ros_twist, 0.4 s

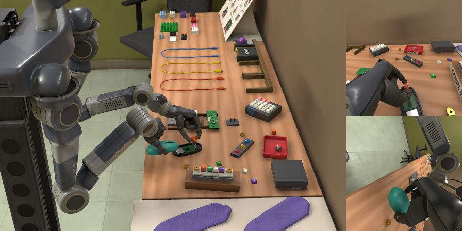R 338 36 85, 49 15 -86, -35 94 -4, 31, tips 16 15 124, 15 78 125, 7 45 63, -10 43 56, -22 42 51. L 451 136 51, 33 -43 -84, -89 -43 -13, 9, tips 15 -30 124, 16 -63 125, 7 -45 62, -10 -43 55, -22 -42 51. Base. Camera 401 -1336 1062, -1 85 -53, 100 0 -2

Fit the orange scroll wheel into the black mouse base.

right_twist: {linear: {x: 0.000, y: 0.000, z: 0.000}, angular: {x: 0.00, y: 0.00, z: 0.00}}
right_gripper: {position: 0.016}
right_thumb: {thumb_x: 0.000, thumb_y: 0.000, thumb_z: 0.000}
right_index: {index_x: 0.000, index_y: 0.000, index_z: 0.000}
right_middle: {middle_x: 0.000, middle_y: 0.000, middle_z: 0.000}
right_ring: {ring_x: 0.000, ring_y: 0.000, ring_z: 0.000}
right_little: {little_x: 0.000, little_y: 0.000, little_z: 0.000}
left_twist: {linear: {x: -0.001, y: 0.000, z: -0.039}, angular: {x: 0.02, y: 0.01, z: -0.02}}
left_gripper: {position: 0.000}
left_thumb: {thumb_x: 0.000, thumb_y: 0.000, thumb_z: 0.000}
left_index: {index_x: 0.000, index_y: 0.000, index_z: 0.000}
left_middle: {middle_x: 0.000, middle_y: 0.000, middle_z: 0.000}
left_ring: {ring_x: 0.000, ring_y: 0.000, ring_z: 0.000}
left_little: {little_x: 0.000, little_y: 0.000, little_z: 0.000}
cmd_vel: {linear: {x: 0.000, y: 0.000}, angular: {z: 0.000}}
